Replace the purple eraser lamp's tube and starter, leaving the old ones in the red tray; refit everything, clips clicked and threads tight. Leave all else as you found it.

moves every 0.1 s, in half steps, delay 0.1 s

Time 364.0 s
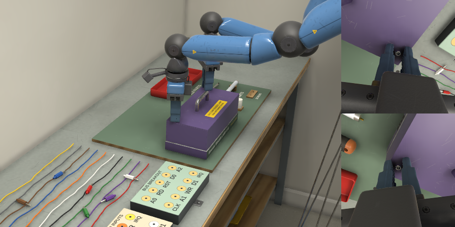C526 R536686677500600500525500403016e615642679 L509685617500600500493500400016e584611593

L500500500
hold
hold
R500500500500490500500 L500500500500492500500
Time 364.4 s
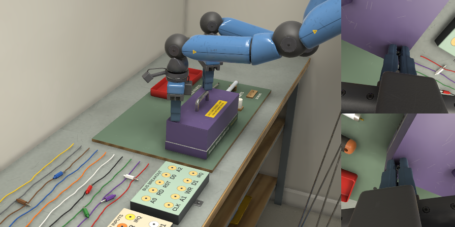C526 R536686677500600500525500403008e615642679 L509685617500600500493500400007e584611593

R500500500500450500500 L500500500500450500500
R500498500500406500500 L500500500500406500500
R500498500500388500500 L500500500500388500500
R500498500500384500500 L500500500500384500500
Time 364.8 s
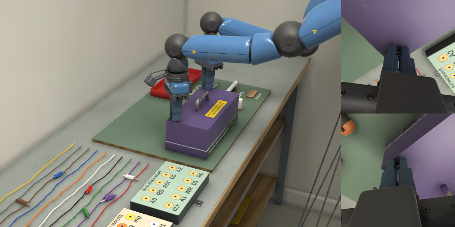C526 R536686677500600500568500426008e615642679 L509685617500600500541500409007e584611593

R500498500500384500500 L501500502500384500500
R500498500502384499500 L501500502500384500500
R500498500500384500500 L501500502500384500500
R500498500500384500500 L500500500500384500500
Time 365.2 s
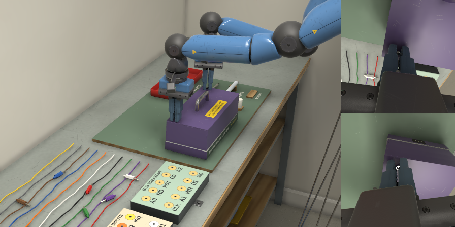C526 R536686677500600500600500506008e615642679 L509685617500600500597500474007e584611593

R500498500500384500500 L500500500500384500500
R500498500500384500500 L500500500500384500500
R500498500500384500500 L500500500500384500500
R500498500500384500500 L500500500500382500500
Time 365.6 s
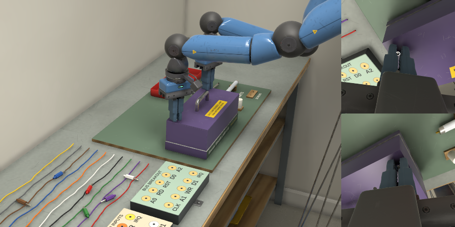C526 R536686677500600500558500582008e615642679 L509685617500600500581500559007e584611593

R500498500500384500500 L500500500500384500500
R501498502500382500500 L500500500500384500500
R501498502500382500500 L500500500500382500500
R501498502500384500500 L500500500500384500500
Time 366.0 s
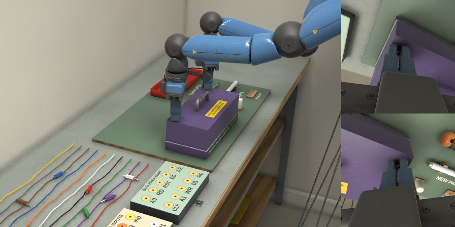C526 R536686677500600500472500596008e615642679 L509685617500600500504500600007e584611593

R501498502502384499500 L500500500500384500500
R501498502502384499500 L500500500500384500500
R501498502500384500500 L500500500500384500500
R501498502500384500500 L500500500500384500500
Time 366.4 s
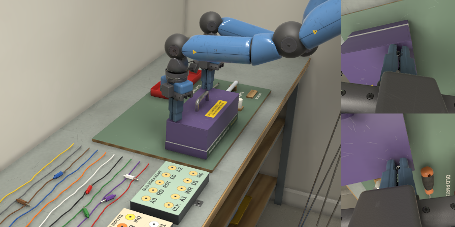C526 R536686677500600500408500538008e615642679 L509685617500600500425500566007e584612593

R501498502500384500500 L500500500500384500500
R501498502500384500500 L500500500499384498500
R500498500500384500500 L500500500499382498500
R500498500500384500500 L500500500498382501500
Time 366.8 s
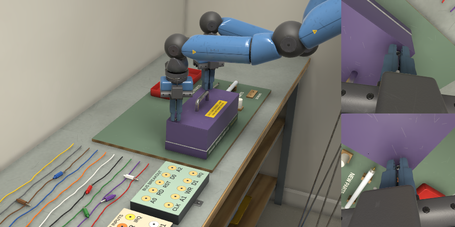C526 R536686677500600500412500452008e615642679 L509685617500600500401501483007e584611593

R500498500500384500500 L500500500498384501500
R501498502500392500500 L500500500500392500500
R501498502500432500500 L500500500500434500500
L500500500500478500500
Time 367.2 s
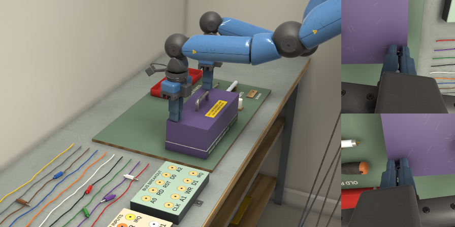C526 R536686677500600500474500403008e615642679 L509685617500600500445500416007e584611593

hold
R500498500500500500500
R500498500500500500510 L500500500500500500510
R500498500500500500508 L500500500500500500509
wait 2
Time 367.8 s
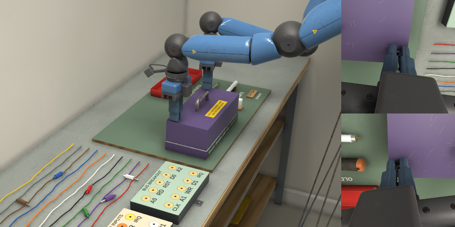C526 R536686677500600500479500402008e615642679 L509685617500600500449500414007e584611593

hold
hold
R500500500500508500500 L501500502500508500500
R503500500500550500500 L501500502500550500500
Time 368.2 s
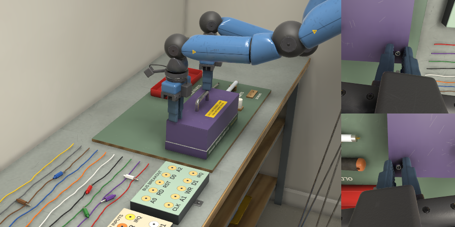C526 R536686677500600500479500402016e615642679 L509685617500600500449500414016e584611593

R503500500500594500500 L500498500500594500500
R500500500500612500500 L500498500500612500500
R500500500500616500500 L502500499500616500500
R500500500502616499500 L502500499500616500500
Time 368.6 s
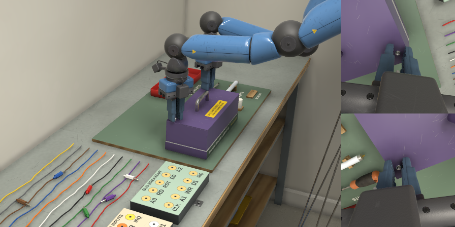C526 R536686677500600500428500431016e615642679 L509685617500600500409500458016e584611593

R500500500502616499500 L500500500500616500500
R500500500501616502500 L500500500500616500500
R502500499501616502500 L500498500500616500500
R502498499500616500500 L501498502502616499500
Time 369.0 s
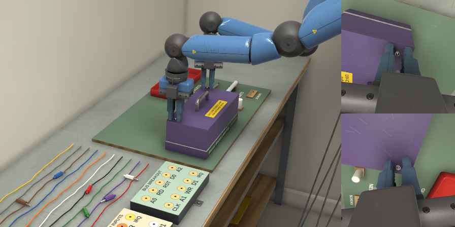C526 R536686677500600500401500513016e615642679 L509686617500600500410500544016e584611593

R500498500500616500500 L501500502502616499500
R500500500500618500500 L502500499500616500500
R500500500500616500500 L502500499500616500500
R500500500500616500500 L500500500500618500500
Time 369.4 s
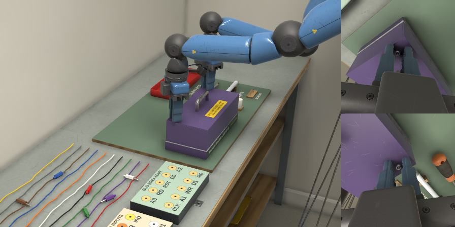C526 R536686677500600500448500586016e615642679 L509685617500600500478500598016e584611593

R500500500500616500500 L500498500500618500500
R501500502500616500500 L500500500500616500500
R501500502500616500500 L500500500500616500500
R500500500500616500500 L500500500500616500500
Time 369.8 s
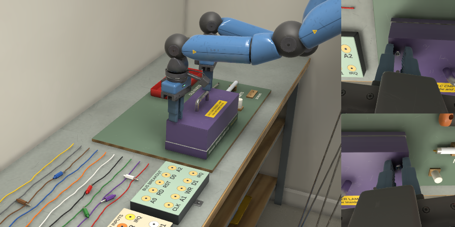C526 R536686677500600500534500594016e615642679 L509686617500600500563500578016e584611593

R500500500500616500500 L500500500500616500500
R500500500501616502500 L500500500500616500500
R500500500501618502500 L500498500500616500500
R500500500500616500500 L500498500500616500500
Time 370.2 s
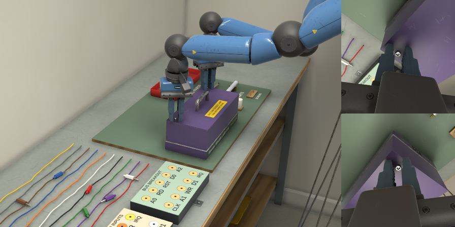C526 R536686677500600500595500532016e615642679 L509686617500600500600500500016e584611593

R501500502500616500500 L501500502500616500500
R501500502500616500500 L501500502500616500500
R500500500500616500500 L500500500500616500500
R500500500500616500500 L500500500500616500500
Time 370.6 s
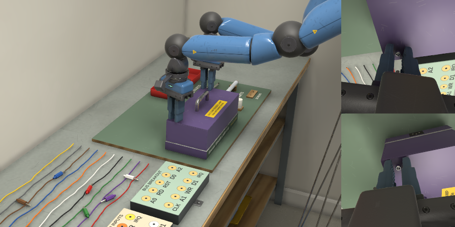C526 R536686677500600500584500447016e615642679 L509686617500600500563500422016e584611593

R500500500500608500500 L500498500500608500500
R500500500500568500500 L500498500500566500500
L500500500500524500500
hold
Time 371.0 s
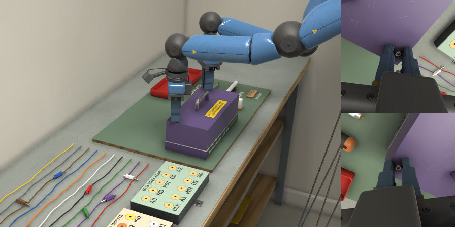C526 R536686677500600500527500404016e615642679 L509686617500600500495500400016e584611593

hold
R503500500500500500485 L500498500500498500484
hold
hold
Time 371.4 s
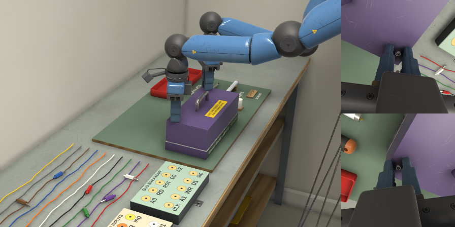C526 R536686677500600500526500403016e615642679 L509686617500600500494500400016e584611593

hold
R500500500 L501500502
hold
R500500500500492500500 L501500502500492500500
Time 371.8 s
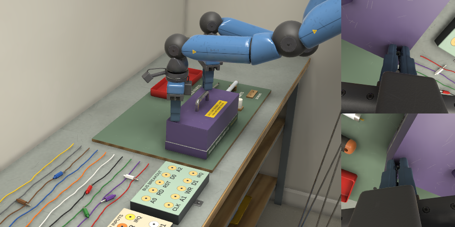C526 R536686677500600500526500403008e615642679 L509686617500600500494500400007e584611593

R500500500500450500500 L501500502500452500500
R500500500500406500500 L501500502500408500500
R500500500500388500500 L501500502500388500500
R500498500500384500500 L501500502500382500500
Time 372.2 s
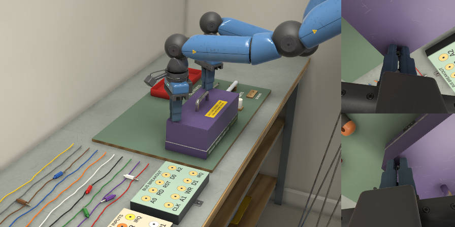C526 R536686677500600500568500426008e615642679 L509686616500600500540500408007e584611593

R500498500500384500500 L501500502500382500500
R500498500500384500500 L501500502500384500500
R502498499500384500500 L501500502501384502500
R502498499499384498500 L501500502501384502500
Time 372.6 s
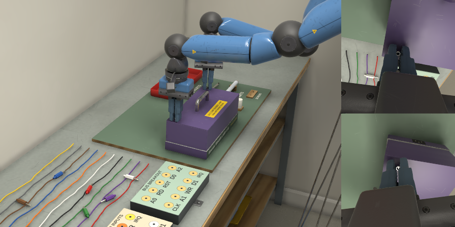C526 R536686677500600501600500507008e615642679 L509685616500600500597500474007e584611593

R502498499499384498500 L501500502500382500500
R502498499500384500500 L500500503500382500500
R502498499500384500500 L500500503500384500500
R502498499499384498500 L500500503501384502500
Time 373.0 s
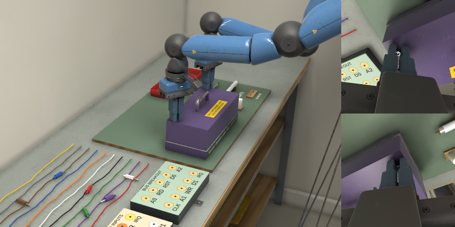C526 R536686677499600501558500582008e615642679 L509685616500600499581500559007e584611593

R502498499499384498500 L498500501501382502500
R503498500500384500500 L498500501501382502500
R503498500500382500500 L498500501500384500500
R503498500502382499500 L498498501500384500500
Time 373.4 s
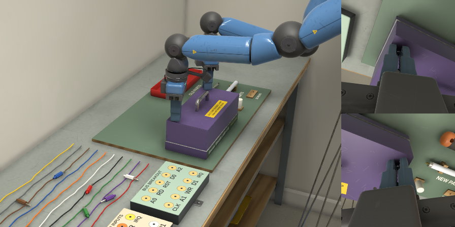C526 R536686677499600500472500596008e615642679 L509685617500600500504500600007e584611593

R501498502502384499500 L498498501501384502500
R501498502502384499500 L500498500500382503500
R501498502500384500500 L500498500500382500500
R501498502500384500500 L500500500500384500500
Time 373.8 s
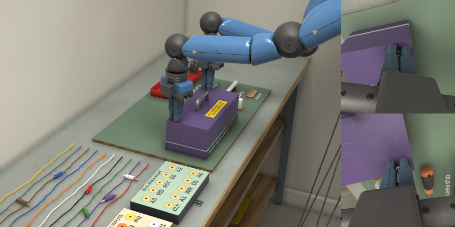C526 R536686677500600500408500538008e615642679 L509685617500600500425500566007e584612593

R501498502500384500500 L500500500500384500500
R501498502500384500500 L500500500500384500500
R501498502500384500500 L500500500500384500500
R501498502501384502500 L500500500500384500500
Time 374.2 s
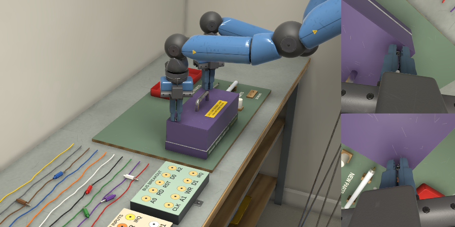C526 R536686677500600500412500452008e615642679 L509685617500600501402500483007e584611593

R500498500501384502500 L500500500499384498500
R500498500500392500500 L502500499499392498500
R500498500500434500500 L502500499500432500500
R500498500500478500500
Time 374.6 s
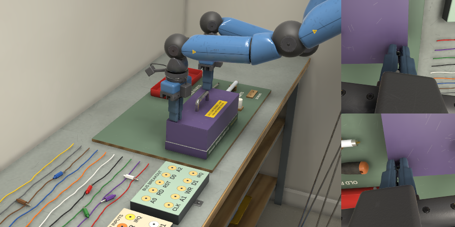C526 R536686677500600500475500403008e615642679 L509685617500600501445501416007e584611593

hold
hold
R500498500500500500510 L501500502500500500510
R500498500500500500508 L501500502500500500508
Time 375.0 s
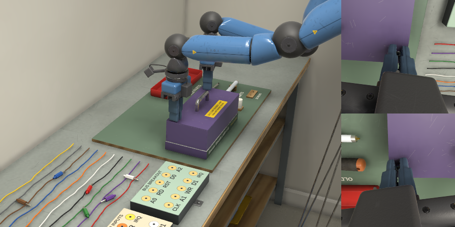C526 R536686677500600500479500402008e615642679 L509685617500600501449501414007e584612593

hold
hold
hold
hold
